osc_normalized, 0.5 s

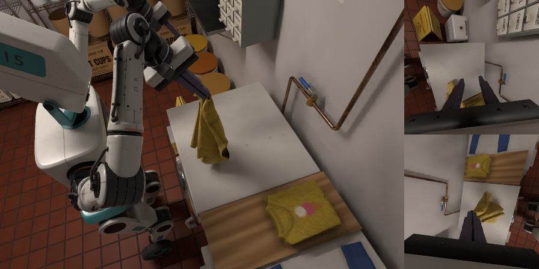R 465 -178 469, 50 -4 -87, -86 7 -50, 3. L 490 139 401, 49 -19 -85, 87 2 49, 43. Base. Camera 333 -638 947, 13 57 -82, 92 -37 -11

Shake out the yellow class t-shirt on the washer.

[0.000, 0.000, 0.000, 0.000, 0.000, 0.000, 0.95, 0.000, 0.000, -0.001, 0.000, 0.000, 0.000, -0.30, 0.000, 0.000, 0.000]
